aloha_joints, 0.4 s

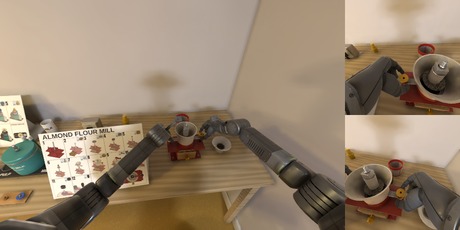R joints 61 17 -67 58 71 -40 28, 629 -5 131, -10 50 -86, 98 22 1, 21, tips 15 22 124, 15 72 126, 6 44 74, -10 40 65, -21 39 59. L joints 29 19 -32 97 0 -79 86, 569 160 132, 33 -34 -88, -71 -70 0, 20, tips 15 -22 124, 16 -72 126, 6 -43 74, -10 -40 66, -21 -39 59. Torso joints 350. Base. Camera 81 21 693, 75 19 -63, 24 -97 0
[0.511, 0.324, -0.553, 1.699, -0.006, -1.384, 1.500, 0.21, 0.015, -0.022, 0.124, 0.016, -0.072, 0.126, 0.006, -0.043, 0.074, -0.010, -0.040, 0.066, -0.021, -0.039, 0.059, 1.071, 0.298, -1.169, 1.010, 1.242, -0.694, 0.487, 0.22, 0.015, 0.022, 0.124, 0.015, 0.072, 0.126, 0.006, 0.044, 0.074, -0.010, 0.040, 0.065, -0.021, 0.039, 0.059, 0.350, 0.000, 0.000, 0.000]

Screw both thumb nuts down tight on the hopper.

[0.534, 0.342, -0.568, 1.688, 0.046, -1.385, 1.425, 0.21, 0.015, -0.023, 0.124, 0.016, -0.071, 0.126, 0.006, -0.044, 0.074, -0.010, -0.040, 0.066, -0.021, -0.039, 0.059, 0.990, 0.354, -1.144, 1.133, 1.040, -0.590, 0.893, 0.22, 0.016, 0.022, 0.124, 0.015, 0.072, 0.126, 0.006, 0.044, 0.073, -0.010, 0.041, 0.066, -0.021, 0.039, 0.059, 0.350, 0.000, 0.000, 0.000]
